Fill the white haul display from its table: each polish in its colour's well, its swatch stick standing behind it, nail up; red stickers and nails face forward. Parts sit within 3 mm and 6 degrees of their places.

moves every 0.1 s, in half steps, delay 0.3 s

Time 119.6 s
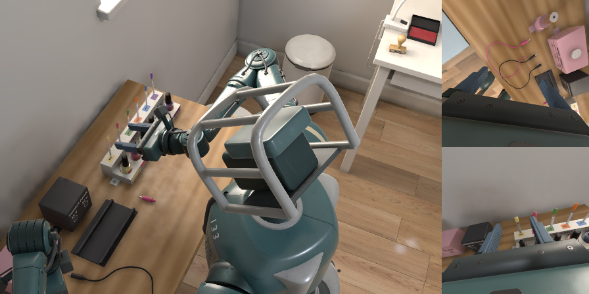C551 R448765467413534536538500592060e540737508 L430752353500600500457500590110e447708281

hold
hold
hold
hold
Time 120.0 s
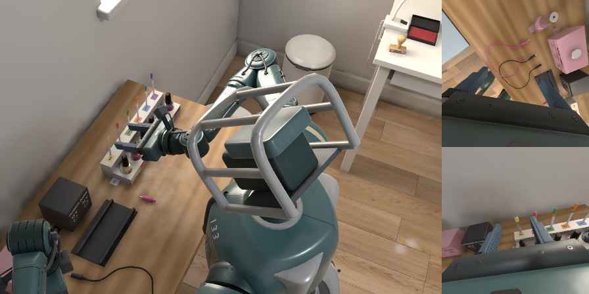C551 R448765467413534536538500592060e540737508 L430752353500600500457500590110e447708281

hold
hold
hold
hold
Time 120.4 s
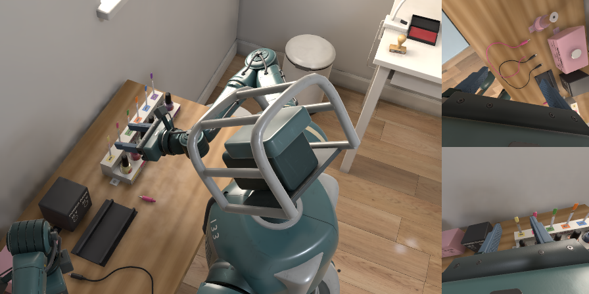C551 R448765467413534536538500592060e540737508 L430752353500600500457500590110e447708281

done
